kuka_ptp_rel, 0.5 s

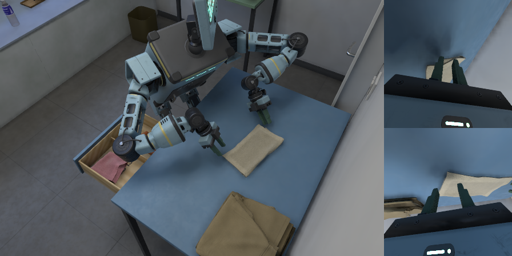R joints 100 46 -65 130 -122 80 -137, 496 -115 864, 47 34 -82, -58 81 0, 44. L joints 132 48 -115 143 29 -83 27, 480 186 833, 75 -1 -67, 65 21 73, 20. Torso joints 306. Base. Camera 1080 -635 1962, -53 34 -77, 56 83 -3

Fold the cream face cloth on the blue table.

R: PTP_REL {A1 4.24, A2 -4.49, A3 0.24, A4 -2.04, A5 4.13, A6 9.27, A7 7.44}
R: GRIP(51.5)
L: PTP_REL {A1 6.75, A2 11.58, A3 5.12, A4 -3.04, A5 25.84, A6 11.24, A7 -11.59}
L: GRIP(26.1)
